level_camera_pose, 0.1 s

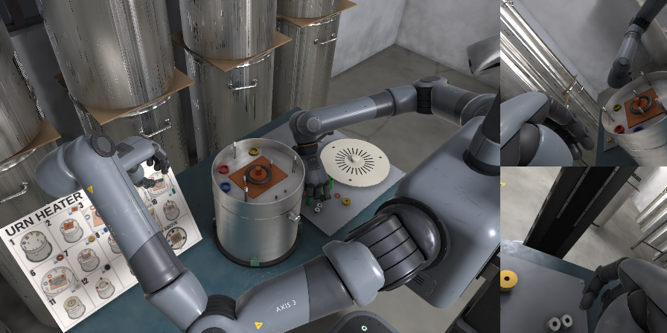R 199 933 823, 1 100 0, 28 0 -96, 14, tips 17 25 107, 26 67 109, 6 44 75, -13 40 67. L -196 619 598, 18 94 30, -49 35 -80, 20, tips 17 -29 123, 25 -65 125, 6 -65 124, -14 -66 121. Base. Camera 991, 0 70 71, 100 0 0
R550733456501600500528500404014t500500500i500500500m500500500r500500500 L451655400518594530451535420020t500500500i500500500m500500500r500500500 B500500500

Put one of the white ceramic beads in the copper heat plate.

R550735455500600500528500404014i500499499 Lt500501500
